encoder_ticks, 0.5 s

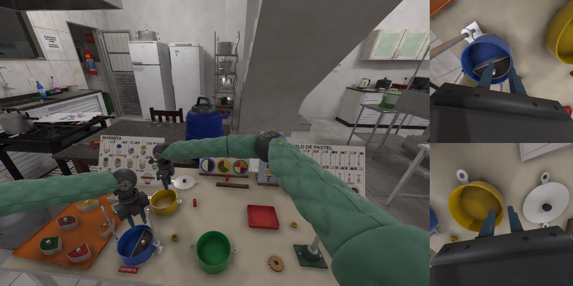R joints 87 14 -102 75 -90 76 -7, 874 82 89, 0 0 -100, 93 -36 0, 28. L joints 89 50 -105 117 90 -75 -81, 647 186 101, -12 -8 -99, 55 -84 0, 32. Torso joints 687. Base. Camera 154 -17 696, 87 -20 -46, -22 -98 0
3035,2202,888,2904,1023,2917,1967,28,3060,2616,851,3378,3067,1200,1131,32,687,0,0,2048

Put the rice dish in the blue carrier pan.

3036,2203,888,2906,1023,2917,1969,28,3060,2602,876,3190,3107,1226,1358,32,687,0,0,2048
